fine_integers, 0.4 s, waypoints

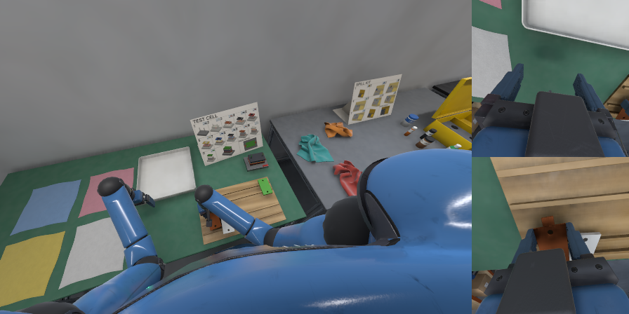R 359 27 839, -5 0 -100, 6 -100 0, 56. L 465 336 907, 0 0 -100, -1 -100 0, 94. Base. Head -17 54. Camera 100 -21 1657, 55 -17 -81, -30 -95 0
35921,2652,83859,31392,975,-708,5589,46450,33646,90729,-31413,159,-26,9400,0,0,0,-3015,9506

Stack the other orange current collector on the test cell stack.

42834,-6992,90218,30576,7877,-240,5282,46443,33641,90727,-31413,158,-26,9400,0,7,0,-3028,9505
